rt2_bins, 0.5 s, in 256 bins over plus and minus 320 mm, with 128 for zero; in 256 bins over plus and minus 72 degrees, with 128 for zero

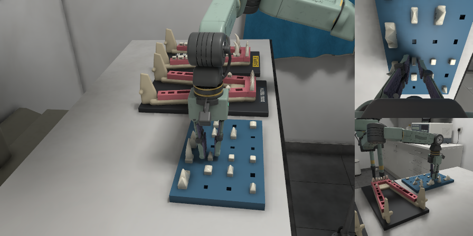R 653 306 53, 0 -1 -100, -100 4 0, 21. Camera 599 960 538, 16 -84 -52, -99 -15 -7

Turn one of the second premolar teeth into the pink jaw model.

0 128 128 124 128 128 128 237
